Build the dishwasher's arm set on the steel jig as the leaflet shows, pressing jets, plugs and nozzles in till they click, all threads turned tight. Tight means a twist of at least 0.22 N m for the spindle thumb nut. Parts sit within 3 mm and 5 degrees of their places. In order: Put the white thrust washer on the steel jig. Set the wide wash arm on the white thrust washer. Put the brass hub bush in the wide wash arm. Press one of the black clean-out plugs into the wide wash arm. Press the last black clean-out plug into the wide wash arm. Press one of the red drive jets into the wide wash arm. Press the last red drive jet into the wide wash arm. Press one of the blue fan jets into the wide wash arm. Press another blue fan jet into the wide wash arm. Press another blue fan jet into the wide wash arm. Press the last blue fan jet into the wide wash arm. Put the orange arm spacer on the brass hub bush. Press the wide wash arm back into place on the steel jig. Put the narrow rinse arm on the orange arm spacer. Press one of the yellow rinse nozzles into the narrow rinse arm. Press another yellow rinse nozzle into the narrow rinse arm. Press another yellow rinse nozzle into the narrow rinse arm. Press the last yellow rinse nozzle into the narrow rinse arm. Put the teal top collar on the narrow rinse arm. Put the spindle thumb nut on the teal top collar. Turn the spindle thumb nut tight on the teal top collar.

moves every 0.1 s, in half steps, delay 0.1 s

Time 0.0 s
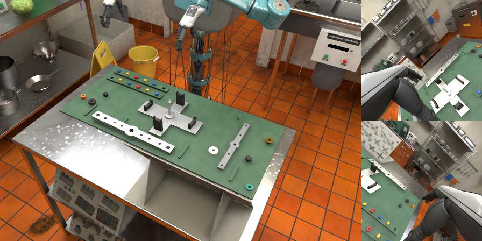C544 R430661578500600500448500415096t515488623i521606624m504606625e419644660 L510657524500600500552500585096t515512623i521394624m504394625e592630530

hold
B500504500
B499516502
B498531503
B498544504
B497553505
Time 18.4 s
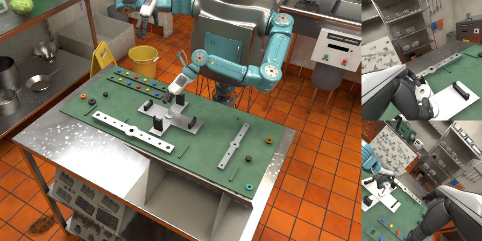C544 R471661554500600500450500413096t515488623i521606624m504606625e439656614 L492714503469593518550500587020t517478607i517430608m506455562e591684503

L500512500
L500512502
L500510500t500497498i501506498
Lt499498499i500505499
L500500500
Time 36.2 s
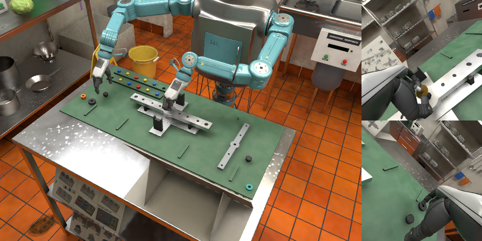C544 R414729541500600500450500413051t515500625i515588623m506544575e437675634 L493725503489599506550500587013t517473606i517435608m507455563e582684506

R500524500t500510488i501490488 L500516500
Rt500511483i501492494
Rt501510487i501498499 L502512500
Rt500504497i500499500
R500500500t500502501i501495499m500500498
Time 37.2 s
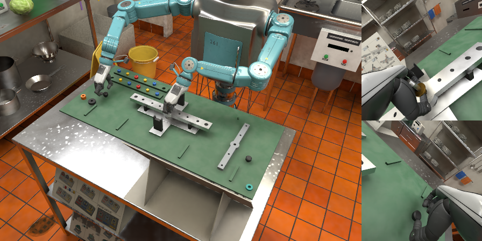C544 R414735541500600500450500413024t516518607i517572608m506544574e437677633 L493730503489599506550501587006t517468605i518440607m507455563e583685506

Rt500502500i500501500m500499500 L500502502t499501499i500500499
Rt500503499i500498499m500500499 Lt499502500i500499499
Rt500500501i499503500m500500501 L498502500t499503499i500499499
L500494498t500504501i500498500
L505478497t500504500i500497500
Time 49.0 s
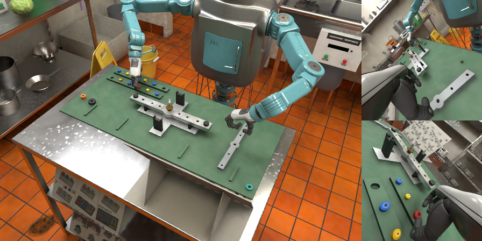C544 R452735555500600500487500401020t517522606i517571608m506544574e439674648 L560718462500600500586500449019t517477606i517429608m507457574e627676497

hold
Lt500501501i500499502m500500501
Lt500505508i500492510m499499512
Lt502517516i501479516m498488533
Lt500528515i503473513m498458546
Lt499528508i504479506m499445538
Lt498517502i504491501m500455517
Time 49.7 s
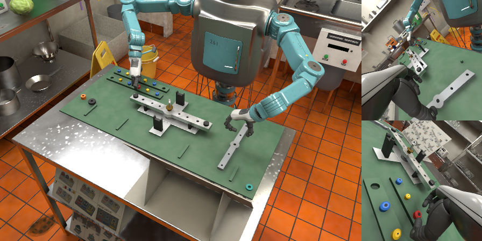C544 R452735555500600500487500401020t517522606i517571608m506544574e439674648 L560718462500600500586500449067t518499623i518402625m504433618e627676497

Lt498507499i502495499m500473502
Lt498503499m500488499
hold
R500504500t501505500i501495500
R500512502
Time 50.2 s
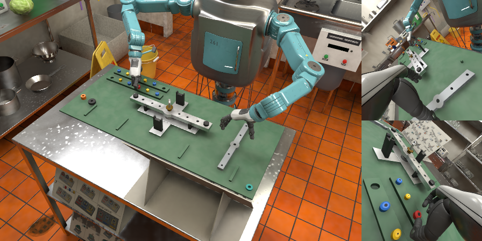C544 R452735554500600500487500401020t517522606i517571608m506544574e439674648 L560718462500600500586500449096t515512623i521395624m504394625e627676497

R500518502i500495500
R500518500t500502500i500495500
R500514500i501495500
Rt500502500i501495500
Rt500503500i501495500
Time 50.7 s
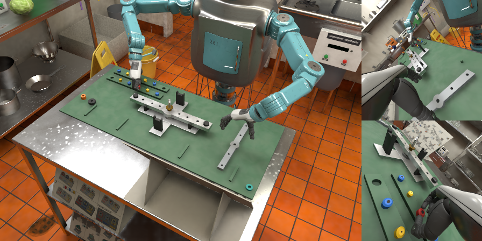C544 R452739555500600500487500401010t517528606i518563608m506544574e439675648 L560718462500600500586500449096t515512623i521395624m504394625e627676497

Rt500504500i500499500
Rt500501499i500498499
R500500500t500506497i501492496m500500498
Rt501512494i502487492m500500497
Rt502514493i503485491m500500497
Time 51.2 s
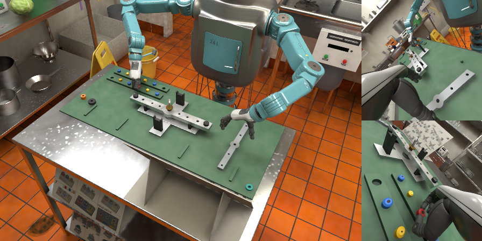C544 R452739555500600500487500401007t517530606i518561608m506544573e439675648 L560718462500600500586500449096t515512623i521395624m504394625e627676497

Rt501510495i502488493m500500497
Rt501506497i502492496m500500497
Rt500504498m500500497
Rm500500497 Lt500495501i500503501m500501500
R500484498m500500497 L500506500t500488502i500510501m500506500
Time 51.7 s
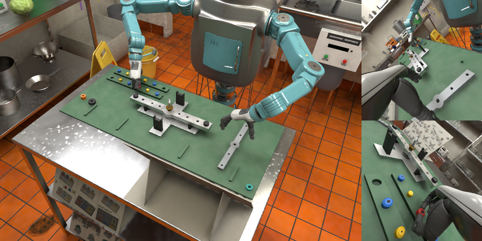C544 R452739555500600500487500401006t518531606i519561608m507544568e439675648 L560718462500600500586500449096t515512623i521395624m504394625e627676497

R503460497 L500514500t500484501i500515501m500511500
R521440480m500500497 L500534500t500487500i500512500m500512500
R544430458e489494455 L500556500t500490500i500511500m500512500
R565434436e488504420 L500560498t500489500i500512500m500512500
R576446422m500501499e492510394 L500546498t500493500i500505500m500512500
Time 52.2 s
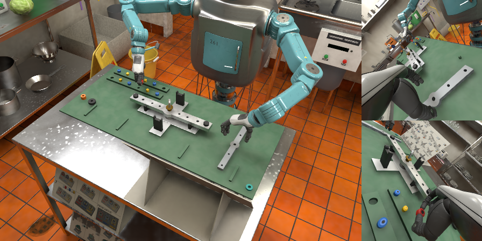C544 R458726549500600500487500401006t518531607i519561608m507544564e438674644 L560727462500600500586500449066t515493624i521414626m504410625e627679497

R585460416e499514379 L500526500t500495500i500504500m500505500
R588470414e511512371 Li500502500m500505500
R588476412e524512370 Lt500496500i500504500m500501500
R588482412e535506373 Lt500501500i500501500
R590486413e544502379 Lt500497500i500503500m500502500
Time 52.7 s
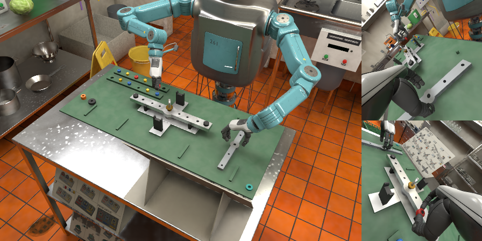C544 R481717526500600501487501401007t518531607i519561608m507545563e440677612 L560732462500600500586500449050t515485624i521421626m504419626e627681498

R591490411e556500383 Lt500501500i501500500
R591496411t499506496i501490494e566500391
R591500411t500508496i502489494e575500399 Lt500501500i500499500
R588506412t500510495i502487493e581500409
R588514414t500511494i502486491
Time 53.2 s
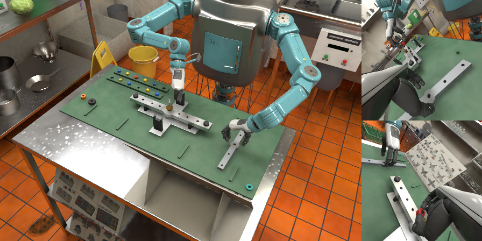C544 R505715503500600501487501401007t518531607i519561608m507545563e456677582 L560732462500600500586500449050t515486625i521421626m504421626e627681498

R578522423t501513493i502485490
R565530436
R542534458
R521534478
R506524491
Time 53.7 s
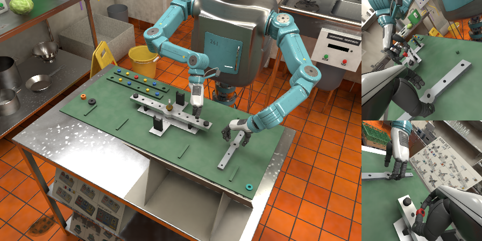C544 R522722486500600501487501401007t518531607i518561608m507545563e476679566 L561732461500600500586500449050t515486625i521421626m504421626e627681498

R500512498t499508495i502488493m500500499
Rt499504497i501492495
hold
hold
R496506499
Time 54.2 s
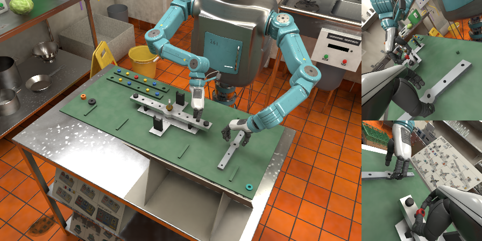C544 R522724486500600500487500401007t518531606i518561608m507545562e477680566 L560732461500600500586500449050t515486625i521421626m504421626e627681498

R497512497
R496516499
R500516500
R500516500
R500512500
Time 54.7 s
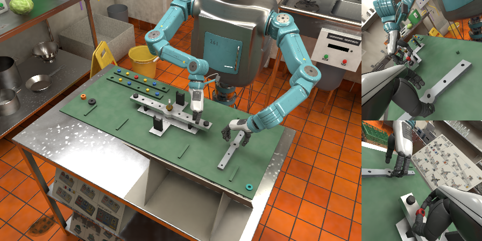C544 R522727486500600500487500401007t518531606i518561608m507545562e477682566 L560732462500600500586500449050t515486625i521421626m504421626e627681498

R500506500
hold
hold
R500510500t499506497i502489494m500500501
R500518500t499507497
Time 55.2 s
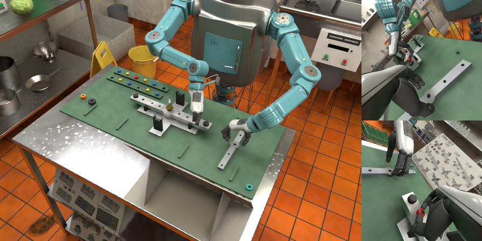C544 R522729486500600500487500401007t518531606i518561608m507545562e477683566 L560732462500600500586500449050t515486625i521421626m504421626e627681498

R500526500t500508496i503488493
R500532500t500511495i503486492e500508502
Rt502514493i503485492 L498502498
Rt502516492i502483491
R500518500t502518491i502481490
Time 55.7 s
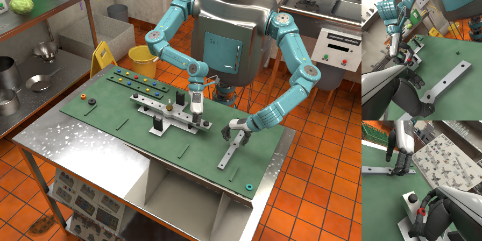C544 R522730486500600499487499401007t518531605i522561607m507545563e477683566 L560732462500600500586500449050t515486625i521421626m504421626e626682498

R502510500t502520490i501479488
R498500500
R498492500502500500500
R498492500t503520488i505479486
hold
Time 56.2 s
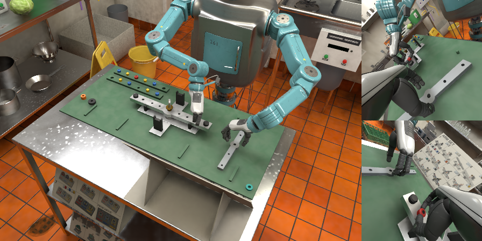C544 R522729485500600500488500401007t517531607i518561608m507545563e477683566 L560732461500600500586500449050t515486625i521421626m504421626e627682498

hold
hold
hold
R500500500t501511495i502488494
R500502500t499500500i500499500
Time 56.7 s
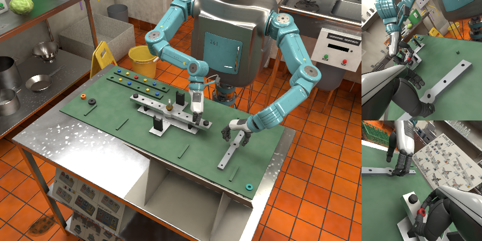C544 R522729486500600500488500401007t517531607i518561608m507545563e477682566 L560732462500600500586500449050t515486625i521421626m504421626e627681498

Rt500499500i500501500
R498498500t500498500i500502500
R497478503t500497499i500502499
R492456510t500497499i500503499
R470446536t499493500i499508499m500499504
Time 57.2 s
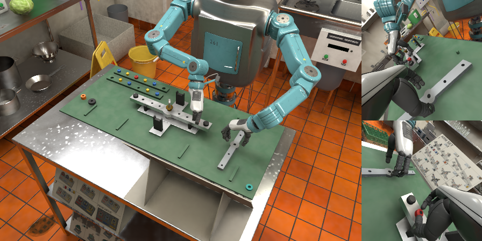C544 R522726486500600500487500401011t517528607i518563608m507545563e477682566 L560732461500600500586500449050t515486625i521421626m504421626e627681498

R445448564t499496500i499507500m500498507
R429462585i499504500m500498507e411482565
R420476595m500500506
R418488599m500501504
R417498601m500501503
